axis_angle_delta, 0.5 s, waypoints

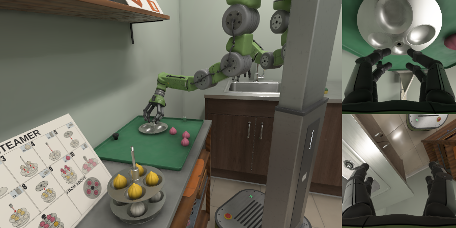R 410 -343 212, 0 0 -100, 0 100 0, 126, tips 18 -74 147, 18 74 147, -18 74 147, -18 -74 147. L 502 391 66, -19 57 -80, -95 -31 0, 34, tips 19 25 147, 18 -25 147, -18 -24 146, -18 25 146. Base. Camera -441 983 490, 74 -58 -33, -63 -78 -5

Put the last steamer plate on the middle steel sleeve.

right position: 0.0 0.0 0.0; ring: 0.0 0.0 0.0
left position: 0.0 -0.1 -2.3; rotation: -0.74 -0.37 -0.56 0.1; gripper: 3.4; thumb: 0.0 0.0 0.0; index: 0.0 0.1 0.0; middle: 0.0 0.0 0.0; ring: 0.0 0.0 0.0
